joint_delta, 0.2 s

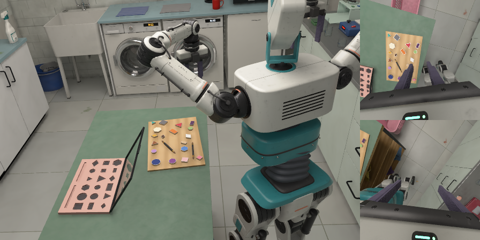R joints -2 131 36 106 -41 102 -144, 315 -307 391, 0 0 -100, 0 -100 0, 128. L joints 134 37 -119 100 124 -85 52, 435 181 263, 0 -1 -100, -3 -100 1, 46. Torso joints 397. Base. Camera -816 691 963, 79 -27 -55, -37 -92 -8

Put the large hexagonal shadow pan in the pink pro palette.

R500500500501500500500500 L475551469510449518457500 B500500500
